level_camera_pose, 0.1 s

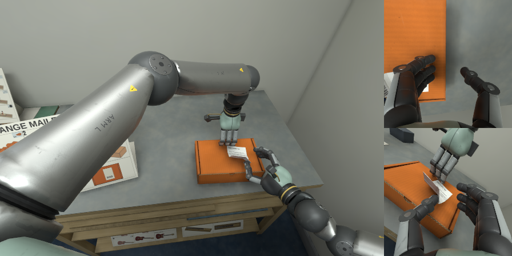R 218 560 371, -37 25 89, 74 -50 45, 36, tips 0 -28 145, 23 26 147, 0 26 146, -23 26 146. L 137 591 509, -1 100 9, 0 -9 100, 50, tips 0 35 145, 23 -33 147, 0 -33 146, -23 -35 147. Base. Camera 687, 0 73 68, 100 0 0
R554640343463525589574450545036t500500500i500500500m500500500r500500500 L534648377499600509500491600050t500500500i500500500m500500500r500500500 B500500500

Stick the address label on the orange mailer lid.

R555640343463525589574450545042t500496501i500503500m500503501r500502500 L534647378498599511500489599050r500509500
